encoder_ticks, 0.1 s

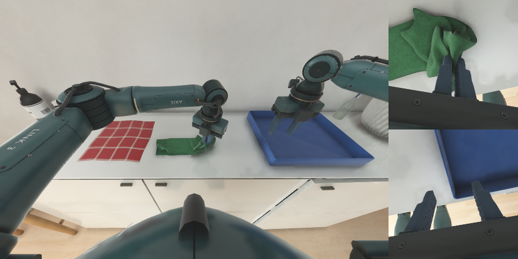R joints 103 62 -95 107 98 -94 45, 435 -299 132, 0 0 -100, -1 -100 0, 53. L joints 89 5 -91 84 -94 89 -132, 450 -50 60, 6 2 -100, -51 -86 -4, 6. Torso joints 342. Base. Head 0 43. Camera 112 0 439, 73 0 -68, 0 -100 0
3220,2759,964,3265,3158,978,2558,53,3061,2105,1011,3002,977,3061,545,6,342,0,0,2048,2048,2537

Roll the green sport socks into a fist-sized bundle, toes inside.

3220,2758,964,3265,3158,978,2558,53,3034,2182,1062,3033,1022,3023,596,4,342,0,0,2048,2047,2537
